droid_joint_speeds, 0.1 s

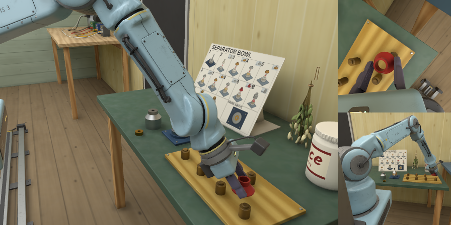R joints 27 64 -12 82 48 3 146, 635 -410 71, 41 -40 -82, -69 -72 0, 46. Torso joints 482. Base. Camera 287 -787 449, 40 83 -38, 90 -43 0

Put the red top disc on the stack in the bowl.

[-0.30, -0.39, -0.01, 0.43, 0.06, -0.09, -0.02, 0.49, -0.001, 0.000, 0.000, 0.00]
